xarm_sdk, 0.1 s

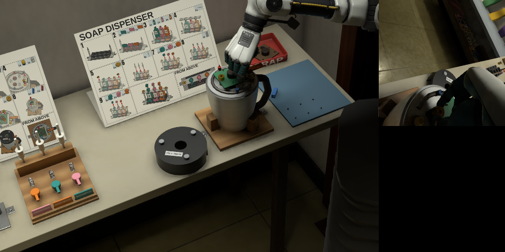R 411 -348 1003, 16 -6 -99, 28 96 -1, 3, tips 13 34 123, 16 61 124, 6 43 67, -10 41 59, -21 40 54. Base. Camera 202 1000 2150, 19 -69 -70, -98 -20 -7
arm.set_servo_cartesian([411.0, -347.6, 1002.8, -179.3, 9.6, 163.9])
arm.set_gripper_position(24)
arm.move_thumb(13.1, 34.3, 123.5)
arm.move_index(15.7, 60.9, 124.1)
arm.move_middle(6.4, 43.2, 66.7)
arm.move_ring(-9.8, 40.8, 59.0)
arm.move_little(-21.1, 40.0, 53.6)
base.move(0.0, 0.0, 0.0)

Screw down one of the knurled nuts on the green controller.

arm.set_servo_cartesian([411.7, -346.0, 1002.6, -179.8, 10.2, 140.8])
arm.set_gripper_position(0)
arm.move_thumb(16.4, 44.6, 119.9)
arm.move_index(17.1, 51.0, 121.0)
arm.move_middle(6.4, 43.2, 64.3)
arm.move_ring(-9.9, 41.7, 56.6)
arm.move_little(-20.9, 40.1, 52.1)
base.move(0.1, 0.0, 0.0)
